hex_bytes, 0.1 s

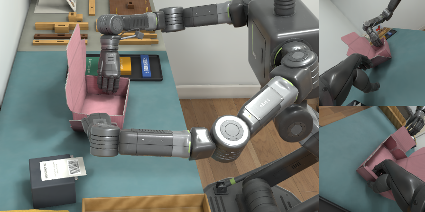R -116 910 1491, -7 98 18, 13 19 -97, 4, tips 16 37 123, 21 58 125, 4 55 124, -12 57 120, -27 57 109. L -121 855 1119, -13 90 41, 17 43 -89, 56, tips 15 -11 124, 21 -82 125, 4 -82 125, -13 -83 122, -27 -85 109. Base. Camera 1722, 3 55 84, 100 -5 0

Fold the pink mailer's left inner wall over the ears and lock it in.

800800800800800800FFF8008008008008008008008008008008008008008008007D07227FE7FE8288616AE800800800800800800800800800800800800800800800800800800
